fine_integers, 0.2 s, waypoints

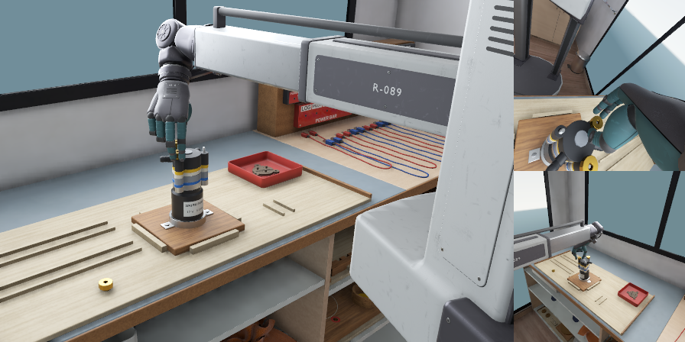R 595 344 200, 0 -1 -100, -94 35 0, 28, tips 15 27 122, 24 69 123, 6 69 122, -9 31 78, -18 32 70. Base. Camera -399 533 572, 87 -31 -38, -32 -95 3
59525,34433,20030,17900,-25738,142,2762,1508,2661,12159,2363,6925,12328,608,6920,12247,-866,3142,7847,-1844,3224,7050,0,0,0

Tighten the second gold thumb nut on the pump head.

59589,34381,19978,17873,-25727,147,1716,1517,3167,12159,2363,6225,12228,606,6400,12248,-875,3151,7642,-1824,3232,7089,4,-31,-9
